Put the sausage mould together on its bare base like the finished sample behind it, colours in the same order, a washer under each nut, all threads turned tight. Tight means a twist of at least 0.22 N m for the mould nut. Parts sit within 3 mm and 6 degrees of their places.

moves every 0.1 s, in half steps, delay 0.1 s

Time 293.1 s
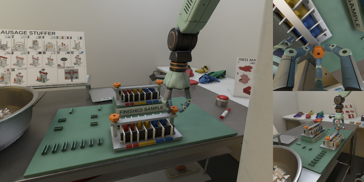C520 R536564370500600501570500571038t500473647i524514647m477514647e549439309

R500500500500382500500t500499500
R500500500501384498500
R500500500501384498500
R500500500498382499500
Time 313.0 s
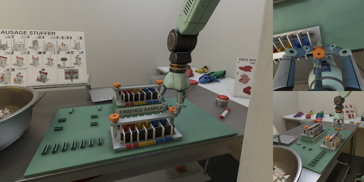C520 R536565370500600501594501467037t500475646i523514647m477513647e548439310

R500500500501382498500t500499500
R500500500498384499500
R500500500498382499500
R500500500500382500500
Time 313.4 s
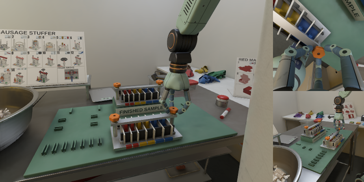C520 R536565370500600501585499553038t500473646i523514647m477514647e548439309

R500500500500382500500
R502500501500382500500
R500500500498382499500
R500500500498382499500t500499500
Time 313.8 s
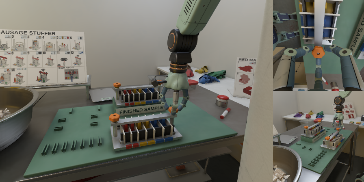C520 R536565370499600501511499599038t500473646i523514647m477514647e548439309

R499500502500382500500
R500500500500384500500
R500500500500384500500
R500500500500384500500
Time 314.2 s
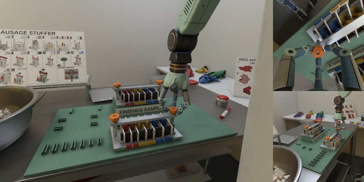C520 R536565370499600501429499571039t500472646i523514647m477514647e548439310

R500500500501382498500
R500500500501382498500
R500500500498384499500
R500500500498382499500
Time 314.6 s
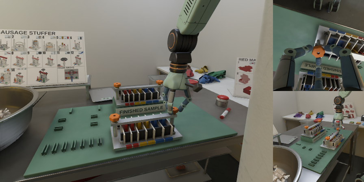C520 R536565370499600501401499490039t500472646i523514647m477514647e548439310

R500500500500384500500
R500500500500382500500
R500500500500382500500
R500500500500390500500
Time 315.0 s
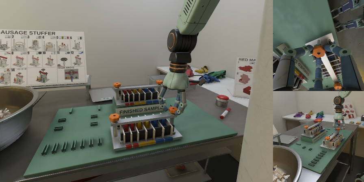C520 R536565370500600500445500416039t500472646i523514647m477514647e548439310

R500500500501432498500
R500500500501476498500
hold
hold
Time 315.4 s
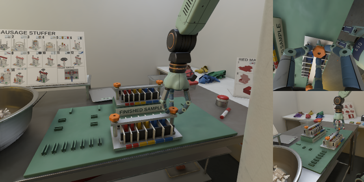C520 R536565370500600501495501400039t500472646i523514647m477514647e548439310

Rt500504500i496497500m504497500
hold
R501500498500502500500t500504500i496497500m504497500
R500500500t500504501i500500499m501500500
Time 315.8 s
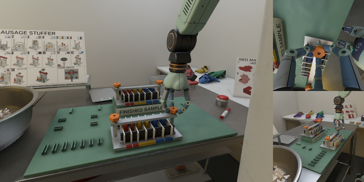C520 R536565370500600501495501400033t500476646i522513647m479512647e548439310

Rt500501500i497499499m503499499
R500500500499510502500t500508496i487493494m513493494
R500500500499550502500t500515492i477487488m522487488
R500500500500592500500t500520490i472484483m527484483
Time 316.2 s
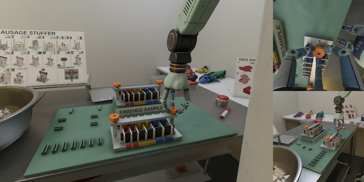C520 R536565370500600500486500401030t500478646i521512647m481511647e548439310

R500500500500610500500
R500500500500616500500i472486484
R500500500500618500500m525485484
R498500499500616500500
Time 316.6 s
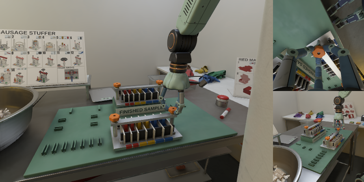C520 R536565370500600500418500443029t500478646i521511646m482511646e548439310

R498500499500618500500
R498500499500620500500
R497500500502618501500
R497500500502618501500
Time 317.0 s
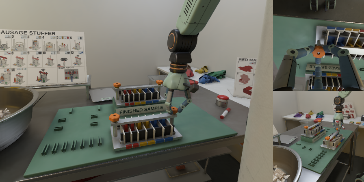C520 R536565370500600500404500529029t500478646i520511646m481510646e548439310

R499500502500618500500
R497500500500616500500
R497500500502618501500
R499500502502618501500t500520490i474487485
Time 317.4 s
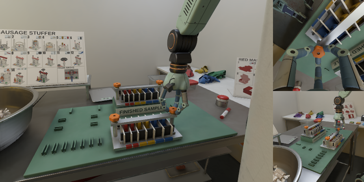C520 R536565370500600501462499593029t500478646i520510646m481510646e548439310

R497500500502618501500
R496500502502620501500
R497500503500620503500
R497500503499618502500i472489485m525483484
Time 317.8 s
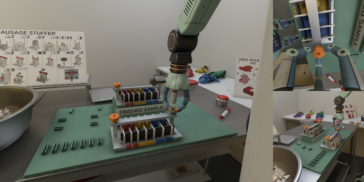C520 R536565369500600501549499587029t500478646i521509646m482512646e548439310

R497500503500618500500
R497500503503616500500i469493484m521479484
R496500505503588500500i468495484m520477484
R501500498497458500500i469500485m518472483
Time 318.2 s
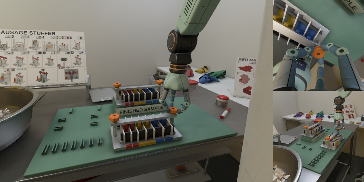C520 R536565370500600501598500522029t500478645i522502645m486519646e548439310

Ri469504486m515467483
hold
R504500493500498500500i473500487m522472482
hold
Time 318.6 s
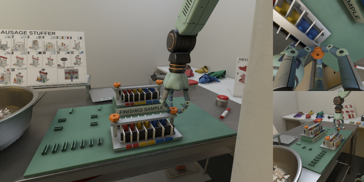C520 R536565370500600500588500547028t500478645i518507645m480515647e548439310

hold
Ri473501487m522471482
R504500493500502500500
Ri473502487
R504500493499508502500
R505500491499518502500i473503488m522470481
R505500491500524500500
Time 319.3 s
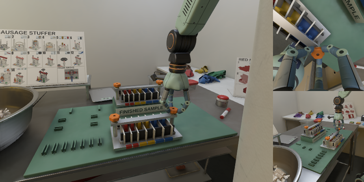C520 R536565370500600501589500545028t500478645i518507645m480515647e548439310

R504500493500526500500i473505488m521469481
R504500493500524500500
R501500498500496500500
R501500498500486500500
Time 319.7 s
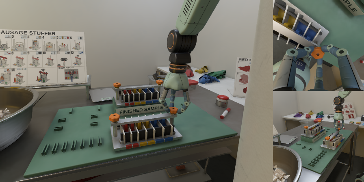C520 R536565370500600501595500530029t500478646i518507646m480515647e548439310

hold
hold
hold
R500500500500500500500t500520490i475504489m522469481
hold
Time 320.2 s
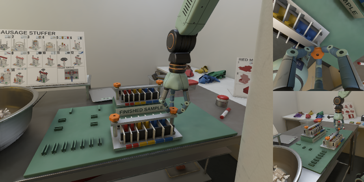C520 R536565371500600501593499537028t500478646i517508645m479514647e548439310

R501500498
hold
R500500500500500500500i477504490
hold
